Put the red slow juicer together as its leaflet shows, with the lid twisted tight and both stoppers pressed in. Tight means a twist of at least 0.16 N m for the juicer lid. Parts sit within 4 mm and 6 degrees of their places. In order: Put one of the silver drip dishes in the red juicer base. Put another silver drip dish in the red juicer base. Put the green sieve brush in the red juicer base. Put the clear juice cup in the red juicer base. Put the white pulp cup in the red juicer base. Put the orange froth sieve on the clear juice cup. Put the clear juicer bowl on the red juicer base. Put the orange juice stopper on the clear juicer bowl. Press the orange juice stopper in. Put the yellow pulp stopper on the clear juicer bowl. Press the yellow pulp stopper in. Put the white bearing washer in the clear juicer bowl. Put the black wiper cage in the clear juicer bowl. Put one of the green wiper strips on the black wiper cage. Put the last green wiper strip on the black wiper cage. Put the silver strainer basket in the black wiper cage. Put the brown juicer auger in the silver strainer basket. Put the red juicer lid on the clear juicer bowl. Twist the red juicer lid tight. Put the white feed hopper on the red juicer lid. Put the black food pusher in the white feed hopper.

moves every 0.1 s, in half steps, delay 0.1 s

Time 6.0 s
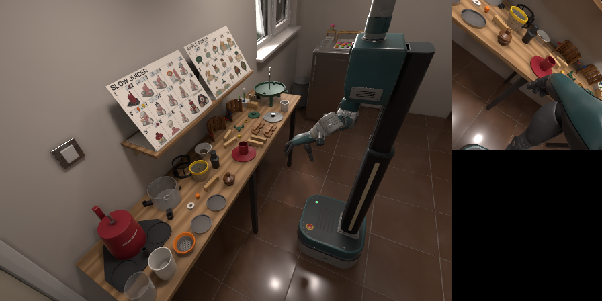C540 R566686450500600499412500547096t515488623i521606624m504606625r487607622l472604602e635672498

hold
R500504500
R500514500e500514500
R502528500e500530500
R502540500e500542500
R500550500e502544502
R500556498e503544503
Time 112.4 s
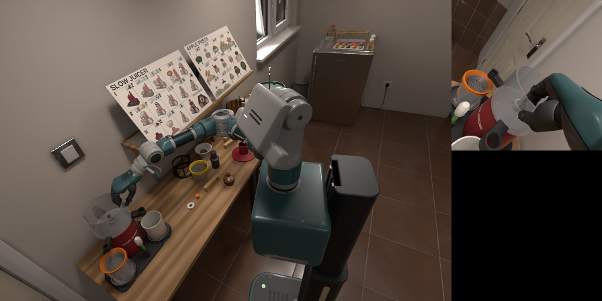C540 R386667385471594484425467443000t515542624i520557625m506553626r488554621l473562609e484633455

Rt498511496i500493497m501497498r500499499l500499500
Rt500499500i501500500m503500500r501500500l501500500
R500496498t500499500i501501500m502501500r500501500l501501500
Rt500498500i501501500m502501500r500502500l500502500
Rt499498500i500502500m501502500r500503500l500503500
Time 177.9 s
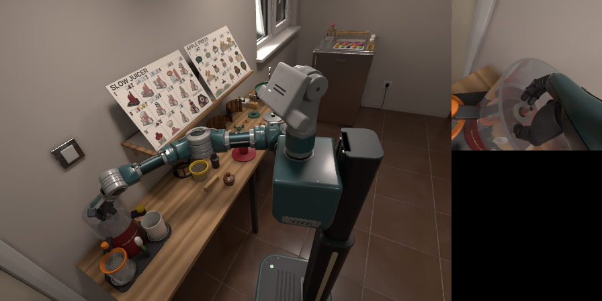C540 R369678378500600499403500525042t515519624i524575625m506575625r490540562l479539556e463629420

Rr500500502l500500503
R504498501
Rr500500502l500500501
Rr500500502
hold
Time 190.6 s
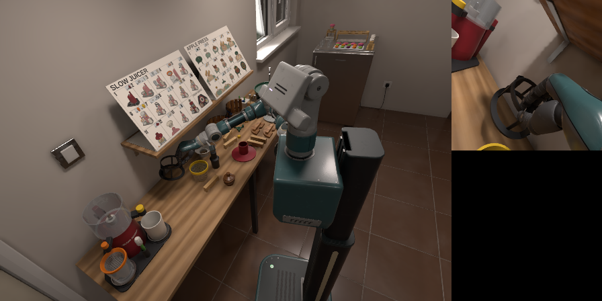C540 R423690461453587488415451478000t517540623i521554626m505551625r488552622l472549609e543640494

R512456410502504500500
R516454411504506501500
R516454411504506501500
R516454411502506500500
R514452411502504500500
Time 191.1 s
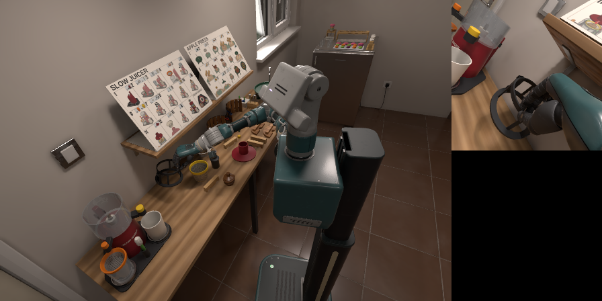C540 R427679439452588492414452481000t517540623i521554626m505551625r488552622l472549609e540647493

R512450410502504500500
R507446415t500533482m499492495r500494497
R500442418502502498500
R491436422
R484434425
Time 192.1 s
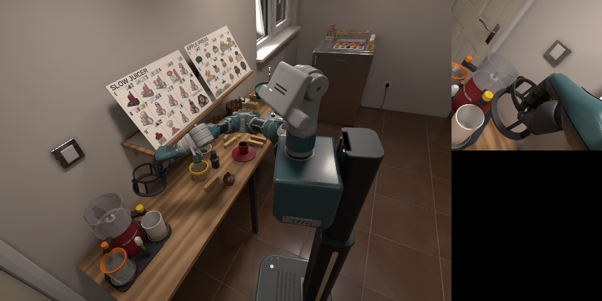C540 R418648404454589495413454481000t517540623i521554626m503550624r487551621l472549609e500648478

R437440451500494500500t499533482
R433448450500492502500
R429454449500492502500
R427462449500492500500
R426466447500492500500
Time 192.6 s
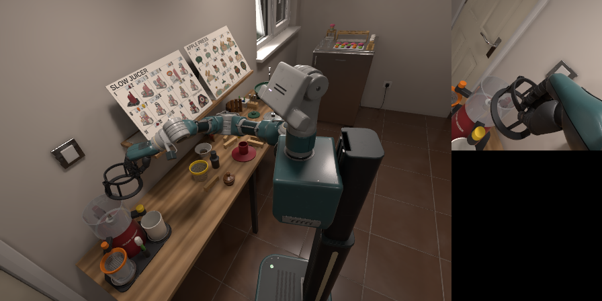C540 R400636391456589492414455475000t517540623i521554626m503550624r487551621l472549609e483640464

R424474444500490500500e451472442
R424482446500488500500e456474441
R438502455500488500500e468486452
R458526470500490500500
R479538485500494500500t498533482i498474487r501494497
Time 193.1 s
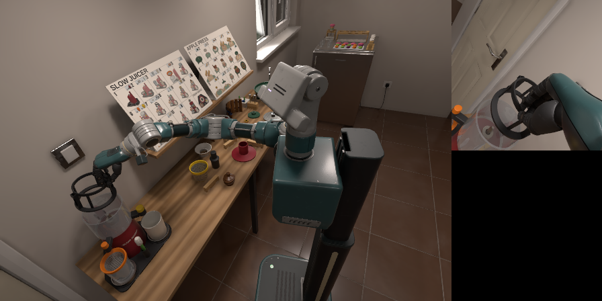C540 R383634379458590488416457467000t517540623i521554626m503550624r487551621l472549609e473636451

R493536494
R501522496
hold
hold
hold
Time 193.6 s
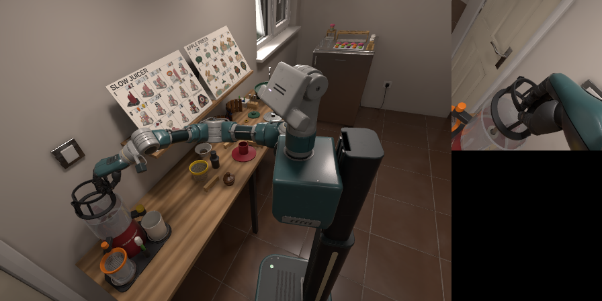C540 R382640379458590487416457467000t516540623i520554626m503550624r487551621l472549609e473639451

hold
hold
R502500498
hold
Rt497533482
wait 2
R501500496503500495500
R499498496505498489500
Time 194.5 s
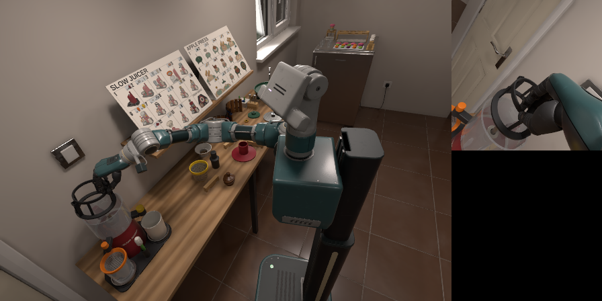C540 R382640379459590487416457467000t516540623i520554626m503550624r487551621l472549609e473638451

R499498494505498485500
R501498494505498485500
R501498496507500485500
R501498496507500487500
R501498494504500493500
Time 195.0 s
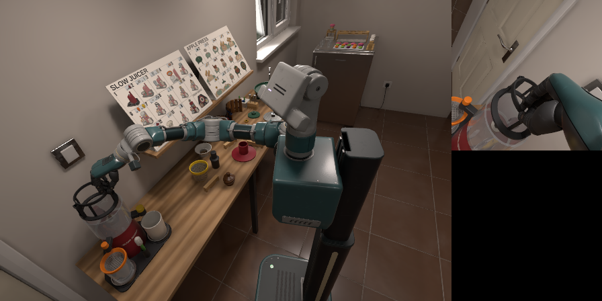C540 R382640379471595492412470464000t516540623i520554626m503550624r487551621l472549609e470633446

hold
hold
hold
R501500496500502500500
R501504494500508498500
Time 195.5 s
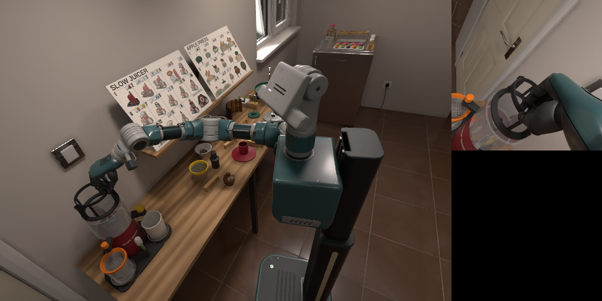C540 R382640379473596493411472464000t516540623i520554626m503550624r487551621l472549609e470633446

R502506492500510498500
R502508492500508498500
R503508495500504500500t497532482i498474486m502493496
R502510498
R502510498
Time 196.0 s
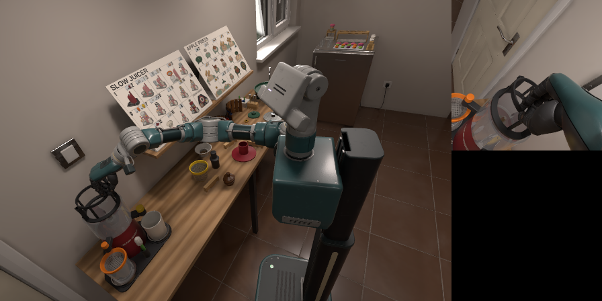C540 R382642378474596494409473469000t516539623i521553626m505550624r487552621l472549609e470633445

R502510498
R503508497t497533482m499494497r502493497
R501508496
R501500496
hold
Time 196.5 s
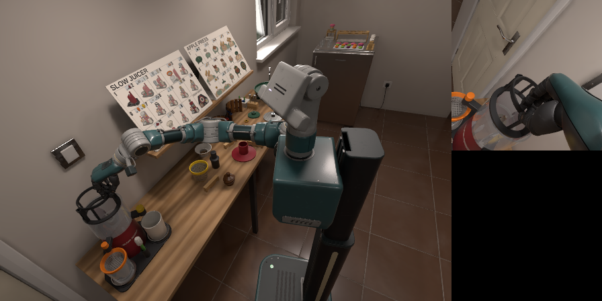C540 R382644378474596494409473469000t515539623i521553626m503551625r488552622l472549609e470634445

Ri497475487m501492496
hold
hold
hold
R503494497
R503490497
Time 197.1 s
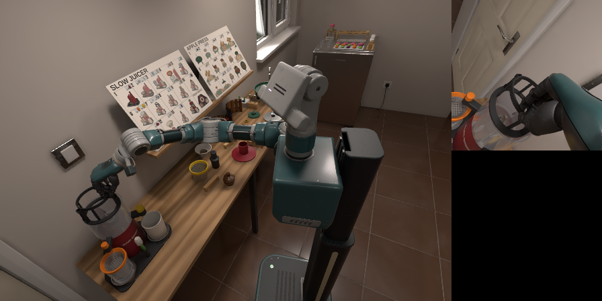C540 R382643378474596494409474469000t515539624i522553626m503551625r488552622l472549609e470634445

R503486497
R503486497
hold
R500496498
hold
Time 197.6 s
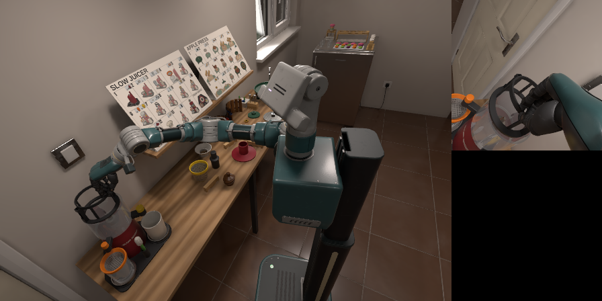C540 R382641378474596494409473469000t515539624i522553626m503551625r488552622l472549609e469633445

hold
R503498497502502500500
R503500497504512501500
R501504494506520499500
R501508494506518499500
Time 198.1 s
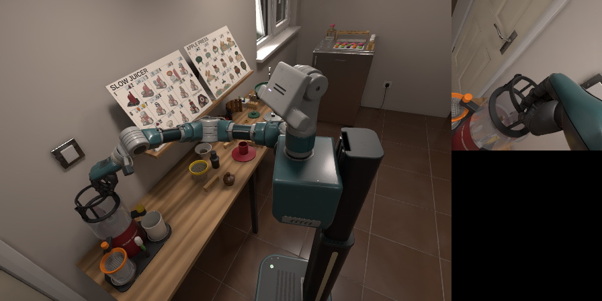C540 R382642378474596498407474475000t515539624i522553626m503551625r488552622l472549609e469632443

R501510494
R500510498
R500508498
R502508498
R502508498
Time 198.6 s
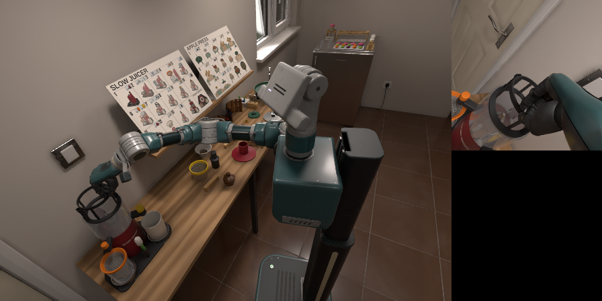C540 R382644378474597501406475478000t515539624i522553626m503551625r488552622l472549609e468633442

R502510498
R503510497
R503506497t498533483i497476487m501492495r501492495
hold
hold
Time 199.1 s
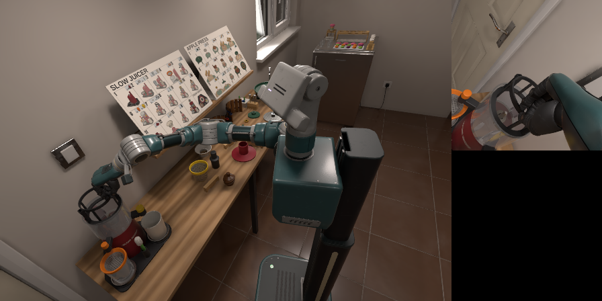C540 R382646378474597501406475478000t515539624i521552626m503550624r488551620l472549609e469634443

R498510498503500488500t499533482r501496498
R495522497506500475500
R493528494507500469500
R495528493507500469500
R499526496507500471500
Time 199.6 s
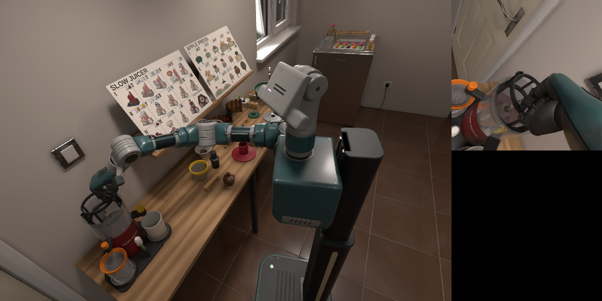C540 R381651378493600505403494477000t515539624i521552625m503550624r489551620l472549609e466631435

R499526496506500475500
R499526496505500479500t499534482r500497498
R499526496505500479500
R499522496504498482500e493484466
R498518498503500486500r500498499e496484472
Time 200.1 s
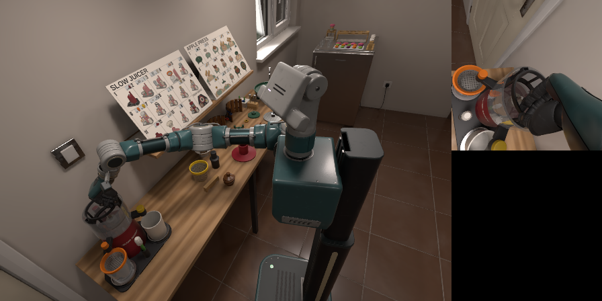C540 R381658377513599510404515477000t515538624i521552625m503550624r488551619l472549609e463628426

Re496488483
hold
hold
Rt500535481r500499500
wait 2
R503502497500498498500
R503506497501498494500
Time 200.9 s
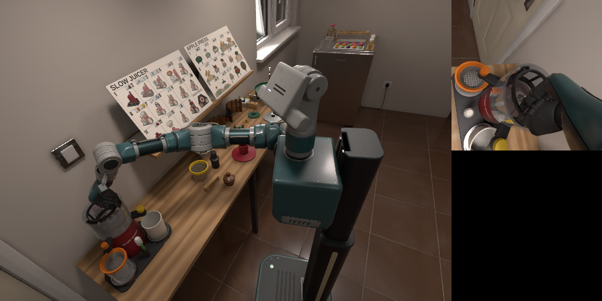C540 R380659377516598510404517478000t515538624i521551625m503550624r488551619l472549609e463626424

R503510497502500492500e496490483
R503510497502500492500
R502510498501500494500
R502510498501500494500
R502510498501500494500
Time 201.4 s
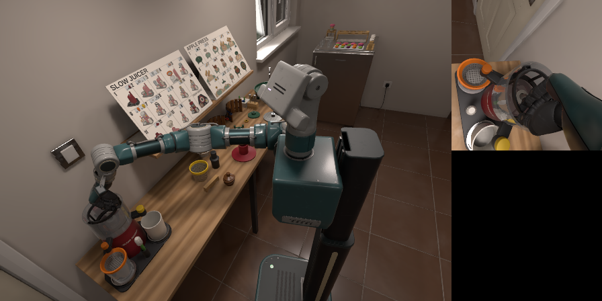C540 R380662377521597511405523478000t515538624i521551625m503550624r488551619l472549609e463625421

R502510498
R505510497
R505510497t501536481r500500501
R502510498
R502510498
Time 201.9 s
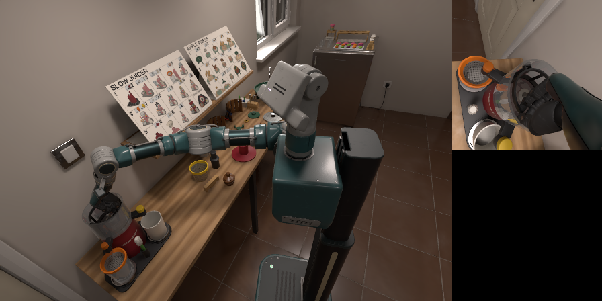C540 R381665377522597511406525478000t515538624i521551625m503550624r488552620l472549609e462626420

R503510497500498500500m502492496r500498499
R503508497
R502498498500500500500m501494497
Rm499496498r500499500
hold
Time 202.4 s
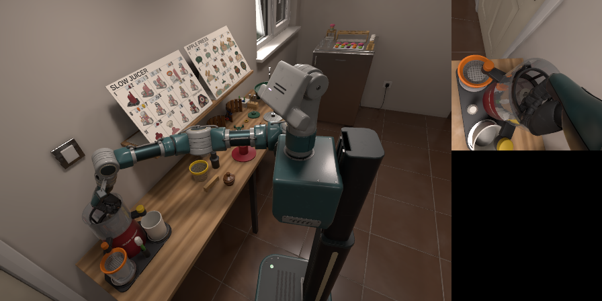C540 R380665377523597511406524478000t515537624i521551625m505549624r488552620l472549609e463627420

Rt501537480m500495497
Ri498478488m501493496
hold
R503500497
R503500495500502498500t502537480m500495497
R503500495500504498500
R503500495500504500500
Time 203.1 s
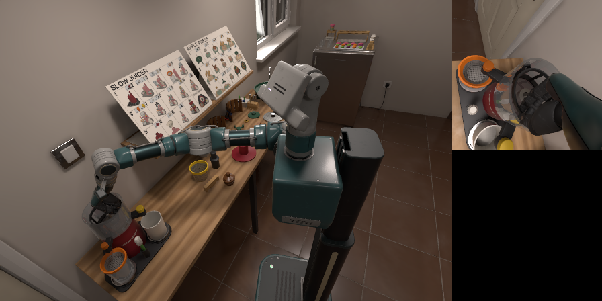C540 R380665377523597511405525479000t515538624i520551625m504549624r488552621l472549609e462626420

R503500497t500524490i499486494m500497498e499490496
Rt500504499i500498499m500499500r500499500e499488496
R501500496t500499500i501501500m500501500r500501500l500501500
R498500498t500499500i501502500m500502500r500502500l500502500
Rt500499499i500502500m500503500r500503500l500503500e499478494
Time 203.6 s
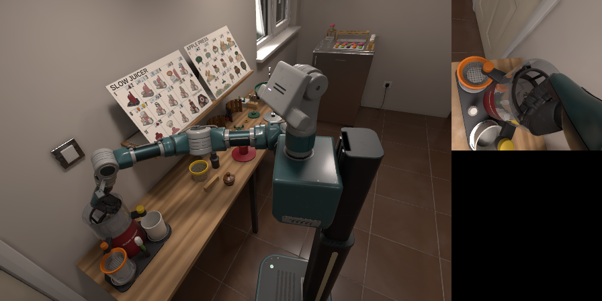C540 R380665377523597510405525480001t514535625i521552625m504550624r488552621l472550609e462626419

Rt501499499i500503500m500503500r500503500l500503500e500478498
R502500498t502496499i500506500m500507500r500505500l500507500e500478500
R502498498t502496500i500506500m500507501r500505501l500509500
R502496498r500504501
R504490499l500505500
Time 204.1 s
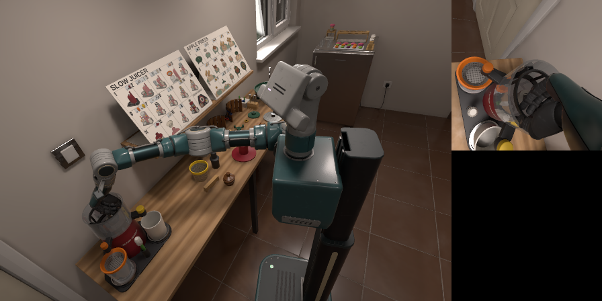C540 R380665377523597511405525480010t515534623i520559625m504558624r488559621l472559609e462626418

R504486499t501496502m500501501r500501500
R504484499
R502482498
R500476498
R498472498e500436490
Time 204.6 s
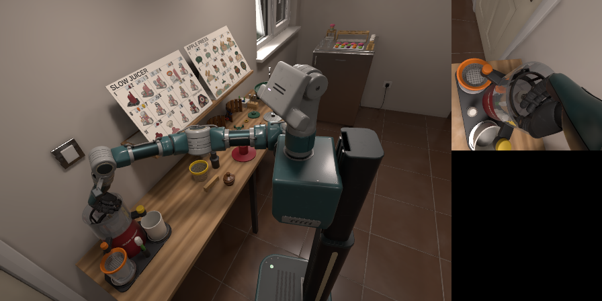C540 R379662377523597510405525480013t515532625i520560625m504560625r488560621l472563609e462624418

R498470498t501497500
R497470503t500500499
Rt500503500
Rt499503500
hold
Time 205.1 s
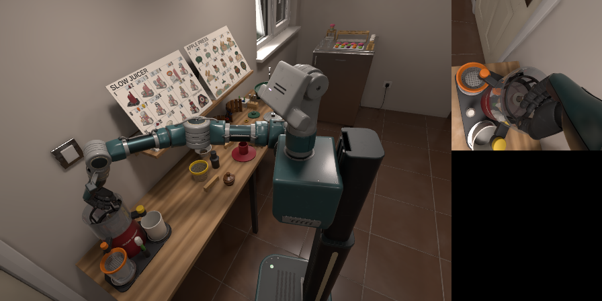C540 R379657376523597511405525480013t516532625i520560625m504560625r488560621l472563609e463615416

hold
hold
hold
R504498501
hold
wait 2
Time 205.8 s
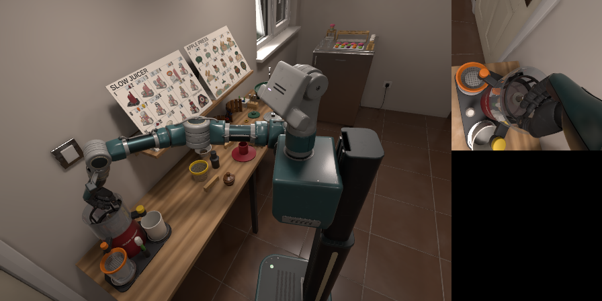C540 R379656377523597511405525480012t515533625i520560625m504560625r488560621l472563609e463615417

Ri501502501
Rt500492501i500511503m500495495r500498499l501500500
Rt500477502i498526503m501484479r501486488l503492496
Rt500464500i496537499m502484463r502478468l507479482
Rt500464497i495532496m501493461r502482457l507476462
Rm501498475r501497464l503487458
Rl500499475
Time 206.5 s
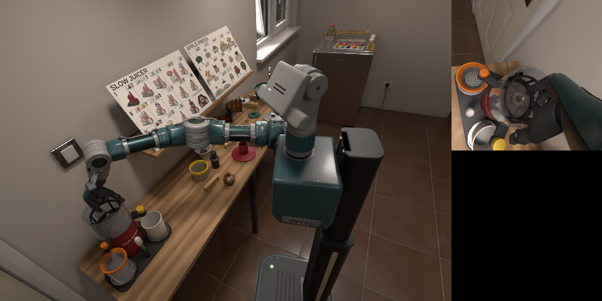C540 R379656377523597511405525480064t515494625i516602625m506543582r490537580l479537579e463615417

Rm500500495r500501494l499503490
Ri500502499r500499496l500501497
R508498500m500501498
R518494504r500501497l500500498
R532490511l500500499
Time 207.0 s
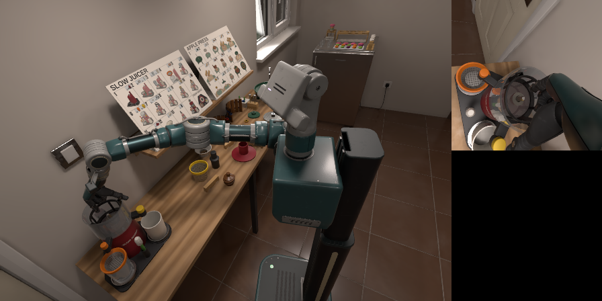C540 R379656377523597511405525480070t515488623i516602625m506544575r490540567l479539561e463615419

R549484517500500502500r500500499
R569480522
R592476529500500502500e530492603
R611480535
R624494540
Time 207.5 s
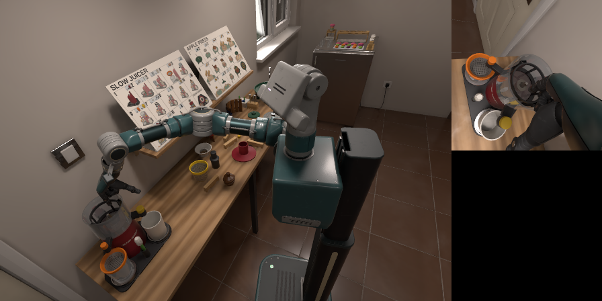C540 R396652382521597511405523480070t515488623i516602625m506544575r490540566l478539560e469614443

R627508539
R623516536501500496500
R612516531e549506573
R590516526
R567512519499500496500
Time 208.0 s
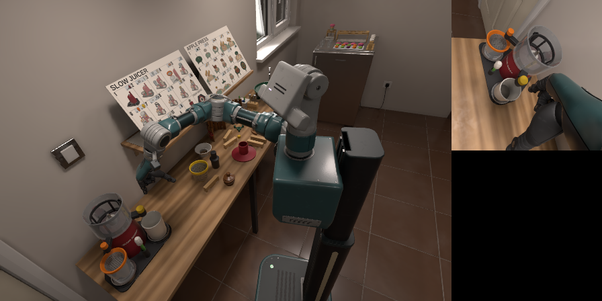C540 R426654392521597511405523480070t515488623i516602625m506544575r490540566l478539560e482616464

R546508512
R531506507
R516504502
hold
R503500497
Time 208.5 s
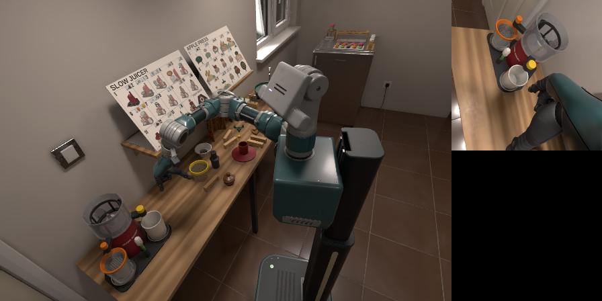C540 R434656395523597510405524480070t515488623i516602625m506544575r490540566l478539560e485617468

hold
hold
B499497500
B497493501
B495488501
B494483502
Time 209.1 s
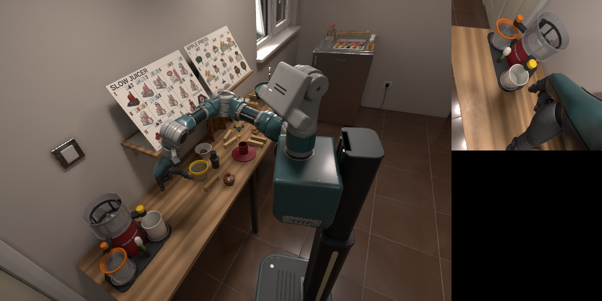C540 R435656396523597510405525480070t515488623i516602625m506544575r490540566l478539560e487617470

B493478502
B491474503
B489471503
B488467503
B487463504
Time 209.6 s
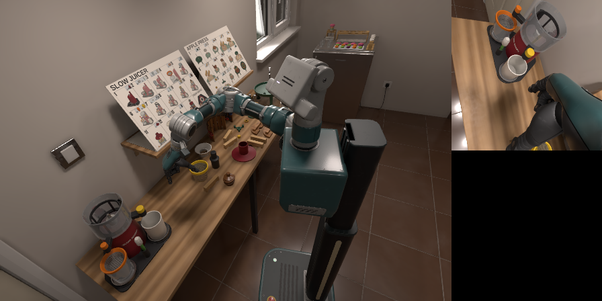C540 R443656406523597510405525479070t515488623i516602625m506544575r490540566l478539560e494617482

B485460504
B484456505
B483453505
B482450506
B481448506
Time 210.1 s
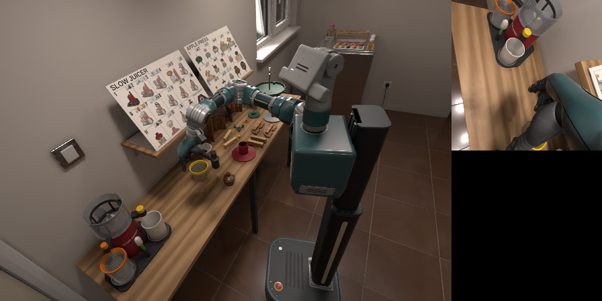C540 R455656424523597511406525477070t515488623i516602625m506544575r490540566l478539560e505617500

B480445506
B479443506
B479441506
B478440506
B478439506
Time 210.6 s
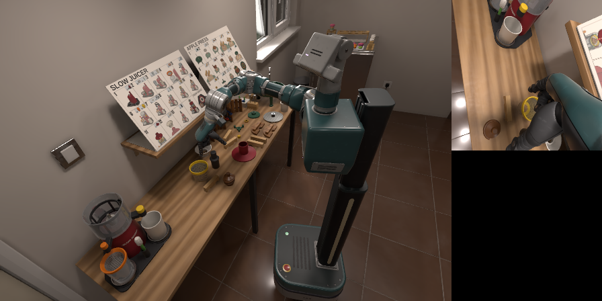C540 R471656447522597511406524475070t515488623i516602625m506544575r490540566l478539560e520617525

B477438507
B478437507
B477437507
B478437506
B478438507
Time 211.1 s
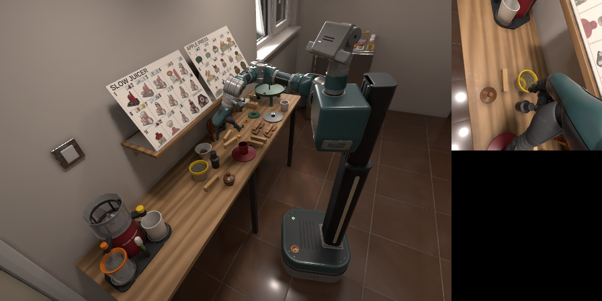C540 R489656473522597512407525473070t515488623i516602625m506544575r490540566l478539560e535617552

B478438507
B478440507
B478441506
B479443506
B480445506
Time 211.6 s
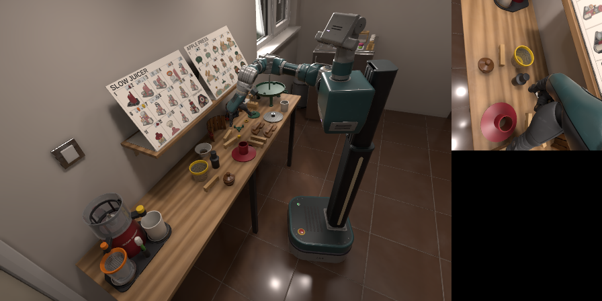C540 R505656499522597512408525471070t515488623i516602625m506544575r490540566l478539560e549617579

B481447506
B482450505
B483453505
B484456504
B485459504
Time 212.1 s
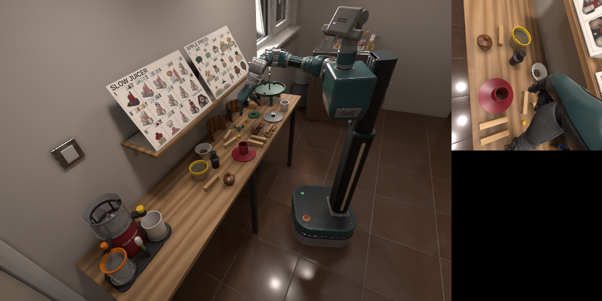C540 R518656521522597513408524469070t515488623i516602625m506544575r490540566l478539560e560617600

B487463504
B488467504
B490471503
B491475503
B492479502
